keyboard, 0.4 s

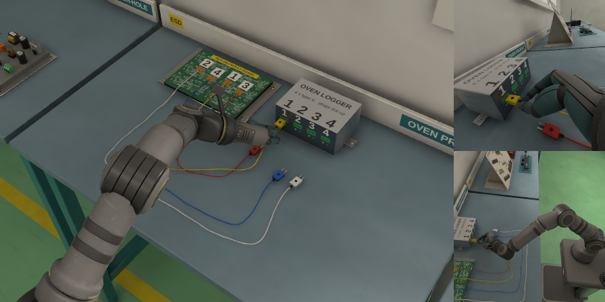R 56 923 878, 50 58 65, 80 0 -61, 0, tips 13 32 104, 14 45 105, 5 37 62. Base. Camera 965, -4 75 66, 100 5 0

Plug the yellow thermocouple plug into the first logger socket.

> d4 w6 thumb 2 18 -7 index 3 -15 -8 middle 0 0 -3
